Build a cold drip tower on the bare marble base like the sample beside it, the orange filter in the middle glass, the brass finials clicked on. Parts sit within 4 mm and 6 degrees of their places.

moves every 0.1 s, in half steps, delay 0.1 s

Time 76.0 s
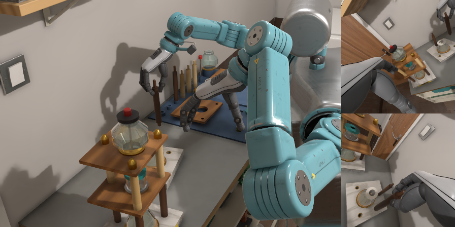C530 R473646550500600500406500466012t515533624i524561626m506559625e541623610 L512616443500600500599500484096t515512623i521394624m504394625e534611381

R491494396
R491514400
R493548418
R496578439e479528466
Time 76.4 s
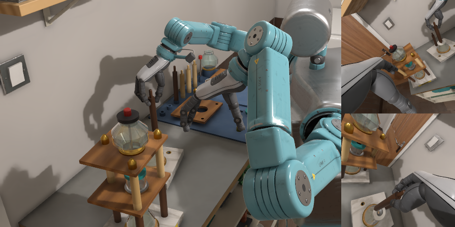C530 R471646525500600500406500466012t515533624i524561626m506559625e529622593 L512616443500600500599500484096t515512623i521394624m504394625e534611381

R497592464
R499590482
R500570493
R499546498
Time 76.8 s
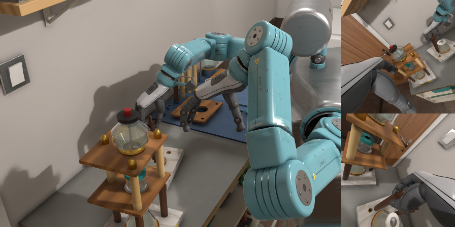C530 R471665518500600500406500466012t515533624i524561626m506559625e527630591 L512616443500600500599500484096t515512623i521394624m504394625e534611380

R500524500i498486495m500491496
hold
hold
hold
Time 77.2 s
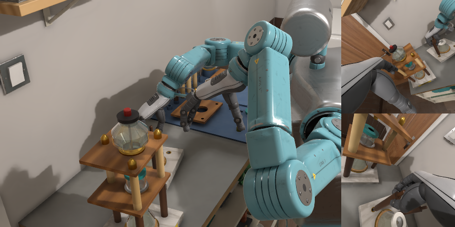C530 R471670518500600500406500466012t515533624i525560626m506560625e528632591 L512616443500600500599500484096t515512623i521394624m504394625e534611380

R502502503498500501500
R504506507495500503500
R504508507495500503500
R500510504
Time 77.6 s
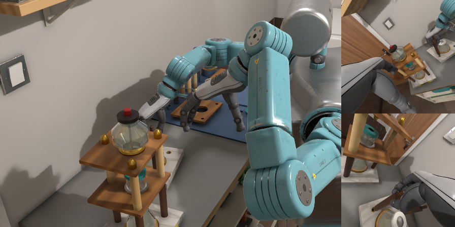C530 R471670518498600498406498466012t515533624i525560626m506560625e529633593 L512616443500600500599500484096t515512623i521394624m504394625e534611380

R500512500
R500516500
R501516502
R501516502
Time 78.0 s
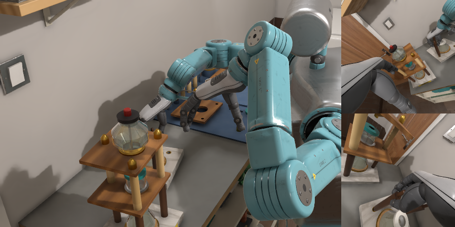C530 R471673519498600497406497466012t515533624i525560626m506560625e529635593 L512616443500600500599500484096t515512623i521394624m504394625e534611380

R500514500
R500516500
R500514500
R500512500
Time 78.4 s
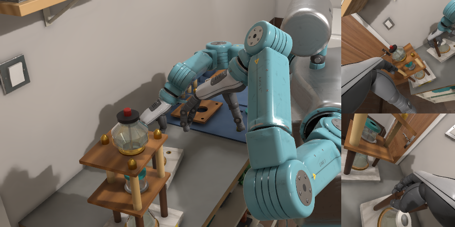C530 R471677519498600497406497466012t515533624i525560626m506560625e529637594 L512616443500600500599500484096t515512623i521394624m504394625e534611380

R500508500
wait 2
Rt502517495i497489496m500493497
Rt501506499i499496499m500497499
Rt500499500i500501500m500501500
Ri500502500m500502500
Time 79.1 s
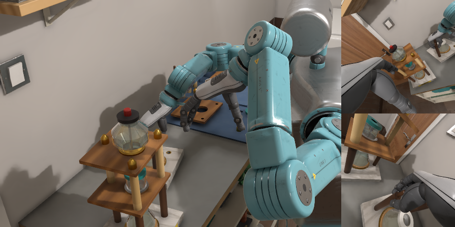C530 R472678519498600497406497466013t515532625i525561626m506560625e529638594 L513616443500600500599500484096t515512623i521394624m504394625e534611380

Rt500499500i500502500m500502500
Rt500498500i500502500m500502500
Rt500495500i500506500m500506500
Rt500493500i499507500m500507500
Rt500495500
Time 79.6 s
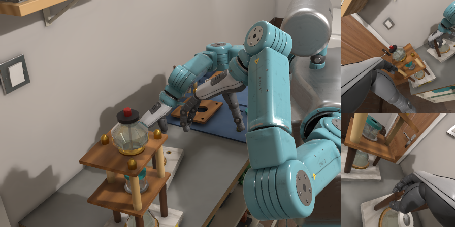C530 R471678519498600497406497466022t515528625i525566626m506565625e529638594 L512616443500600500599500484096t515512623i521394624m504394625e534611380

Ri499502500
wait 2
R500496500
R500480500
R500460500e497474502
